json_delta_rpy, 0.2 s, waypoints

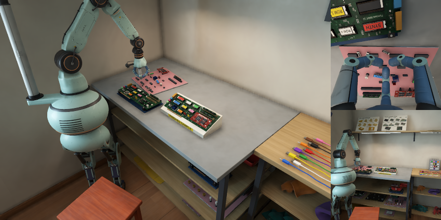R 224 -368 71, 0 0 -100, 100 -6 0, 14, tips 0 -15 132, 13 8 133, -13 8 132. Base. Camera -1304 -469 805, 83 -2 -55, -7 -100 -6

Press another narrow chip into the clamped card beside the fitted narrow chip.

{"arm": {"position": {"x": 2.8, "y": 3.0, "z": 0.0}, "rotation": {"roll": 0.0, "pitch": 0.0, "yaw": 24.5}, "grip": 0.11, "thumb": {"thumb_x": 0.0, "thumb_y": -0.2, "thumb_z": 0.1}, "index": {"index_x": 0.5, "index_y": 0.2, "index_z": 0.3}, "middle": {"middle_x": -0.3, "middle_y": 0.4, "middle_z": 0.5}}}
